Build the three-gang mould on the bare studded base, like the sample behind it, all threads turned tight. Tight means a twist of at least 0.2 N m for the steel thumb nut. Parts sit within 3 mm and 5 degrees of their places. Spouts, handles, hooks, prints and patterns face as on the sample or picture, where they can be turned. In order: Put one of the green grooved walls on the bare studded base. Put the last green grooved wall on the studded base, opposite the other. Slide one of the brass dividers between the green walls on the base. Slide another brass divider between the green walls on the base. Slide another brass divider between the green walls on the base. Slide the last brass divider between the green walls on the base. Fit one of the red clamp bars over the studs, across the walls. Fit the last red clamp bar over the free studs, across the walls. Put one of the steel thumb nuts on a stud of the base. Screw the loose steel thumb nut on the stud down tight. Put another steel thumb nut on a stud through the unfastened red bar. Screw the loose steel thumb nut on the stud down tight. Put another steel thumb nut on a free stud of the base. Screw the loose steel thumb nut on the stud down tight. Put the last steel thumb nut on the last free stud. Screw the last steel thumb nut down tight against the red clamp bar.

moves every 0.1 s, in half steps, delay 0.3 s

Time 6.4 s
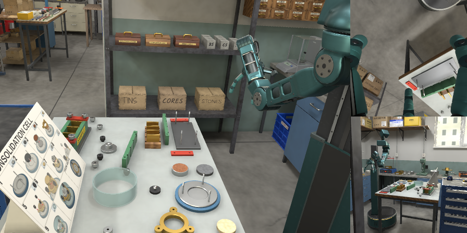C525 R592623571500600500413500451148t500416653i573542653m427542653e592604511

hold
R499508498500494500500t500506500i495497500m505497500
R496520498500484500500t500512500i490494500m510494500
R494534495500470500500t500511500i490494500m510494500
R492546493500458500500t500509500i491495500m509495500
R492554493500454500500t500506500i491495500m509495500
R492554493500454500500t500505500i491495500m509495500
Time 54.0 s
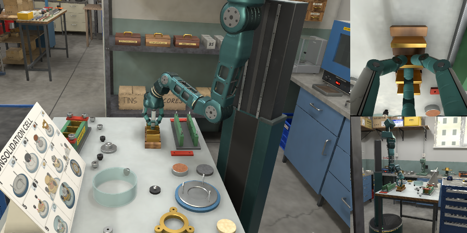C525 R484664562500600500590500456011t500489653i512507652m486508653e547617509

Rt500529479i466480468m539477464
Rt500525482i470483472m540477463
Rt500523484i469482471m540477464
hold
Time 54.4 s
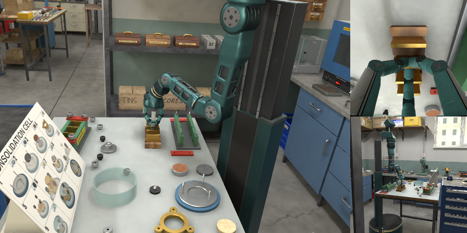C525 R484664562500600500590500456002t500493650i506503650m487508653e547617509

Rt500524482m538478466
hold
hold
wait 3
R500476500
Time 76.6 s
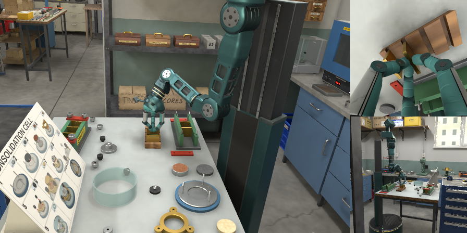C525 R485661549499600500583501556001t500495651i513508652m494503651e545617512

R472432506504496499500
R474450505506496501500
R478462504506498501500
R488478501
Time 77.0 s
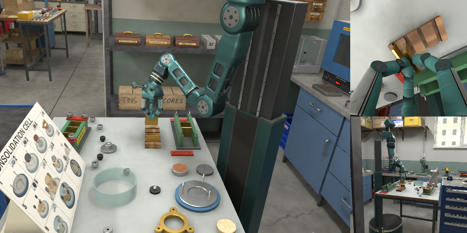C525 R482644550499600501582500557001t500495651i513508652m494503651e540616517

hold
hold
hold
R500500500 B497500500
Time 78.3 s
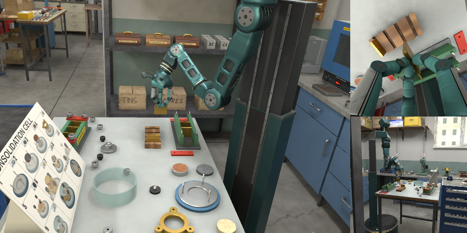C525 R495638565499600504581499558001t500495651i513508652m494503651e551614535

B458500500
R498500497502500499500 B470500500
B485500500
hold
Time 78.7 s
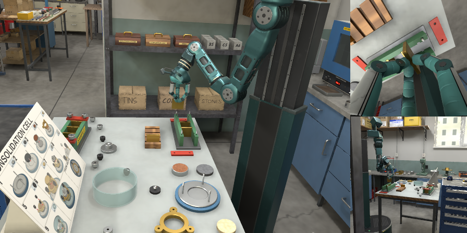C525 R514638582499600503581499558001t500495651i513508652m494503651e570614552

hold
hold
R500498500
hold
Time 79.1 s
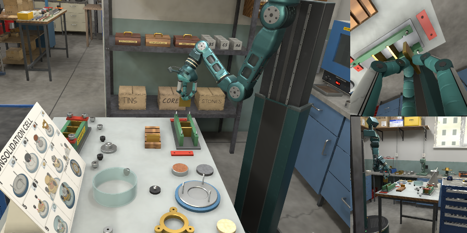C525 R521638588499600504581499558001t500495651i513508652m494503651e577614557

hold
hold
hold
hold
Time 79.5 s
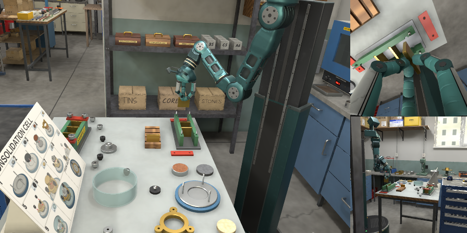C525 R520638587499600504581498558001t500495651i513508652m494503651e576614557

hold
R504506502499500498500
R505518504
R506536501
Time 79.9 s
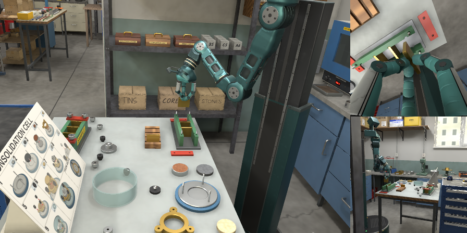C525 R519638587499600504581498558001t500495651i513508652m494503651e576614557

R503546498502500499500
R500542497
R499532498
R500518500
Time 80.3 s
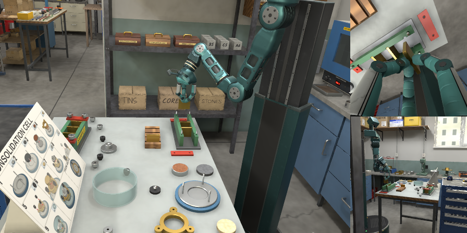C525 R520642588500600503581498558001t500495651i513508652m494503651e578614556

hold
hold
hold
R500506500
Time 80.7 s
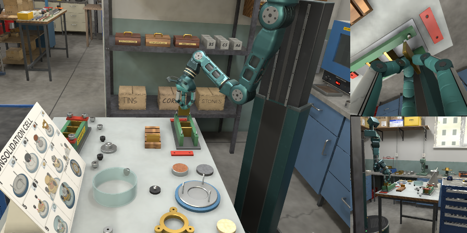C525 R520650587501600504581497558001t500495651i513508652m494503651e580615554

R500514500
R500518500
R500514500
R500508500
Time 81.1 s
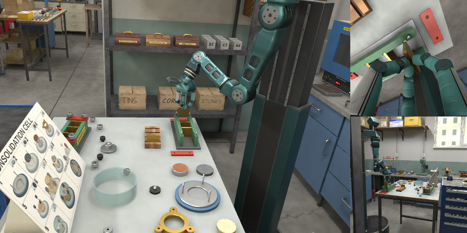C525 R520651588501600504581497558001t500495651i513508652m494503651e580615554

hold
hold
hold
R500516500
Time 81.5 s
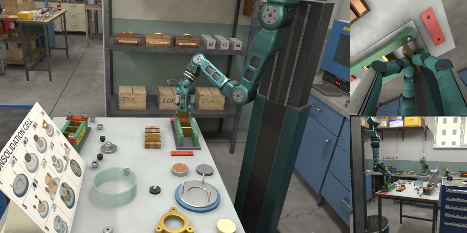C525 R520653588501600504581497558001t500495651i513508652m494503651e580615553

R500532500
R500540500
R500536500
R500530500
R500522500
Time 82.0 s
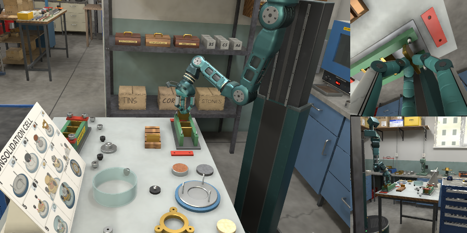C525 R520657588501600504581497558001t500495651i513508652m494503651e581616552

R502512499
hold
hold
R500502500t500527480m533481468
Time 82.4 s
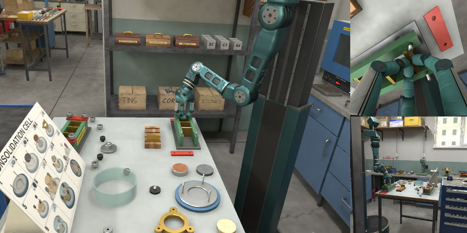C525 R520664588501600504581497558001t500495651i513508652m494503651e582616552

Rt500518487i471483479m525486479
R500500500t500501496i488493493m506497494
Rt500488501i502501500m491505501
Rt500487502i503502501m489506502
Rt500488503i504502501m488507503
Rt500490503
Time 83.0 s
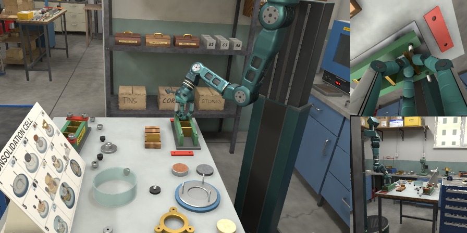C525 R520664588500600504581497558003t500493650i514508652m494503650e582616551

Rt500490503i501501500m491505503
R499498498t500490503m491505503
R499476498t500489504m490506504
R498452497500498500500t500486503i502501500m487507503
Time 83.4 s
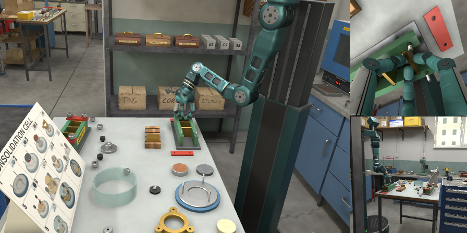C525 R520663588501600504581497558016t500485651i517510653m488507650e582616552

R487440487498488501500t500488502
R477444470497478500500t500499500m499500500
R457456445496464498500t500505499m504498499
R438466419494452499500t500507499m505497499
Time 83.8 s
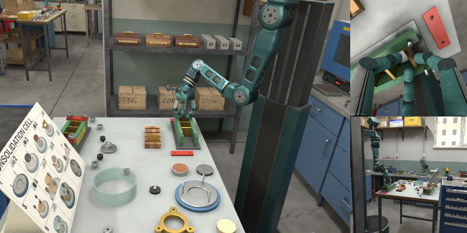C525 R520658588501600504581497559030t500475654i517510653m479512654e581616552

R427478405494444499500t500504499
R423486397497442500500
R424492395498442501500
R425494396497444502500
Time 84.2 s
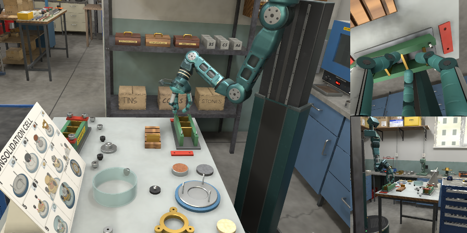C525 R512649576500600502564499577031t500476653i519511653m479512653e574614554

R432500406497446502500
R443506420498450501500
R460520442500458500500
R475532464499468498500
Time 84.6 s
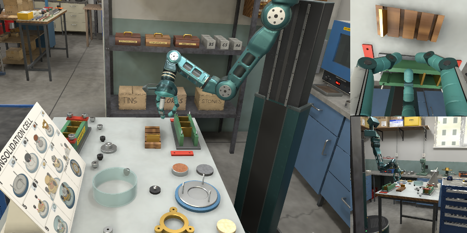C525 R495646555500600501527499596028t500477653i519511653m480512653e560609552

R488540484497482500500
R498538497498494501500
R501526502
hold
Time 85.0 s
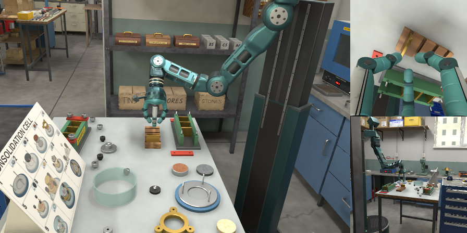C525 R486650541500600500495500600028t500477653i519511653m480511653e549604548

R500500500500500500500
hold
R500502500
R501516502
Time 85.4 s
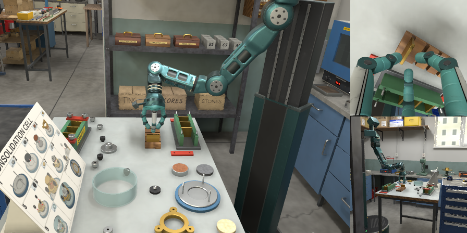C525 R486656541500600500492500600028t500477653i519511653m480511653e549604548

R502532503
R501538502
R500532503
R498518501
R500506500
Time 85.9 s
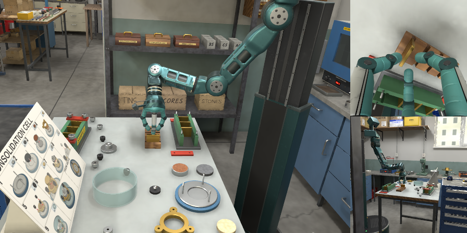C525 R486659541500600500492500600028t500477653i519511653m480511653e549604548

hold
Rt500503500i497498500m503498500
Rt500505500i495497500m505497500
Rt500505500
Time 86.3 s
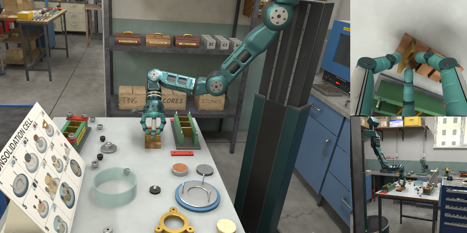C525 R486664541500600500492500600028t500477653i519511653m480511653e549604548

Rt500505500i495497500m505497500
Rt500505500i495497500m505497500
Rt500505500i495497500m505497500
Rt500501500i497498500m505497500
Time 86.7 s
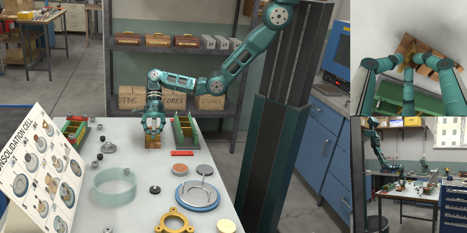C525 R486664541500600500492500600020t500482653i515509653m484509653e550604548

Ri500500499m506497499
Rm506496499
Rt500503499i498499499m502499499
Rt500515493i483490491m515491490
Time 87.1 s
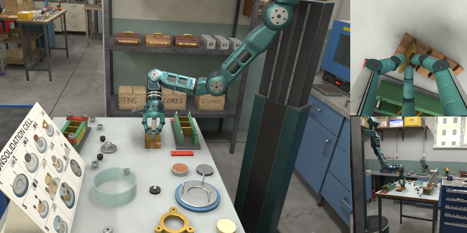C525 R486664541500600500492500600011t500485653i512507653m488507654e550604548

Rt500527484i470483477m528484476
Rt500534476i465480467m535479465
Ri469482471m532481469
Ri468481469
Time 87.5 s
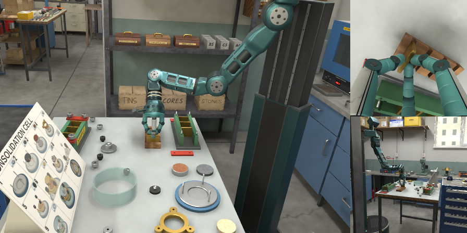C525 R486664541500600500492500600007t500484653i509505652m492505653e550604548

Rt500533478m533481468
hold
R500494500
R500476500m533481467
R500456500
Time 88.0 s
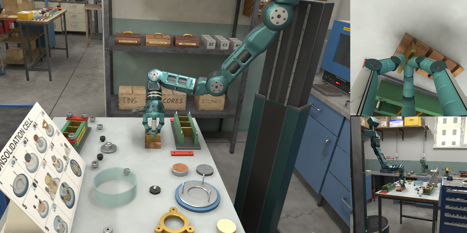C525 R486664541500600500492500600002t500485653i506503650m495503651e550604548

R499440498
R499434493
R501442472
R502456448
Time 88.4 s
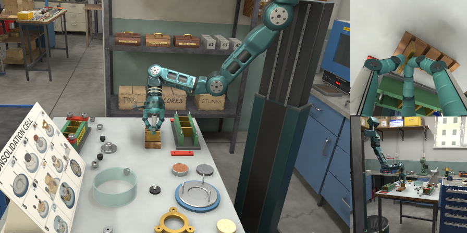C525 R486658541500600500492500600002t500485653i506503650m495503651e550604548

R507462427500498500500
R508462418
R510464424497498500500
R510468437496498501500
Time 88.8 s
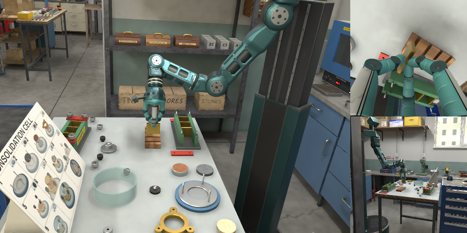C525 R486647534500600500492500600002t500485653i506503650m495503651e549604546

R509474453496498501500
R507482467
R504490482498498501500
hold
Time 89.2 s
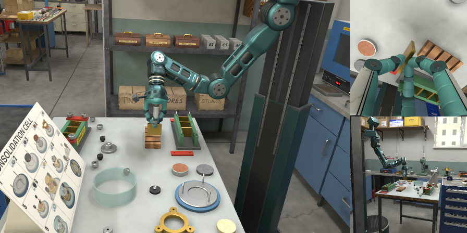C525 R488640519499600498491501600002t500485653i506503650m495503651e549604539

hold
hold
hold
hold
B492500500
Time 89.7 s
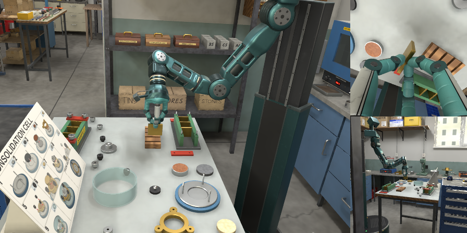C525 R488638515499600498490502599002t500485653i506503650m495503651e549604538

B479500500
B464500500
B453500500
B444500500
R506494505 B439500500
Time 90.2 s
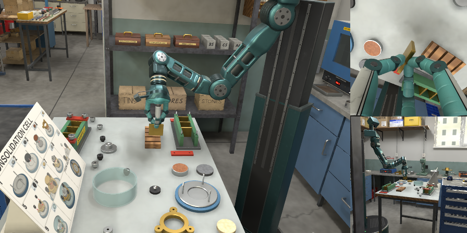C525 R490639517499600498490502599002t500485653i506503650m495503651e552604540

B440500501
B445500501
B453500501
B464500500
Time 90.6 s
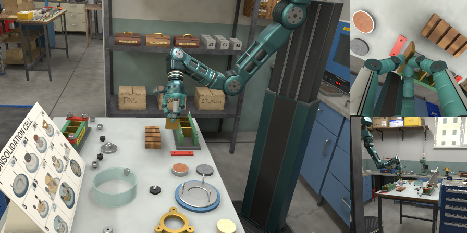C525 R508638533499600497490502599002t500485653i506503650m495503651e568604555

B479500500
hold
hold
hold
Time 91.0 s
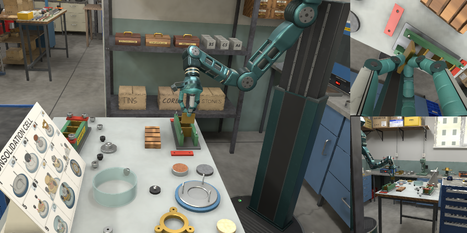C525 R524637547499600497489503599002t500485653i506503650m495503651e584604568

hold
hold
hold
hold
